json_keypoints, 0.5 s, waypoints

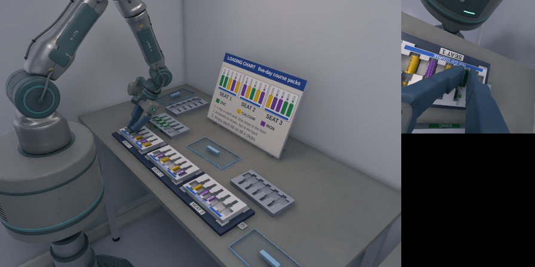R 371 26 62, -45 28 -85, 16 96 23, 10. Base. Camera -257 -972 718, 61 60 -52, 69 -72 -1
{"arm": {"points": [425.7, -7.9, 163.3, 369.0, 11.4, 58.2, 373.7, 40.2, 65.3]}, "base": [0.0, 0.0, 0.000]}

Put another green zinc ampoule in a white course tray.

{"arm": {"points": [423.9, -7.0, 157.9, 367.1, 13.9, 53.4, 371.5, 40.0, 59.8]}, "base": [0.0, 0.2, 0.000]}
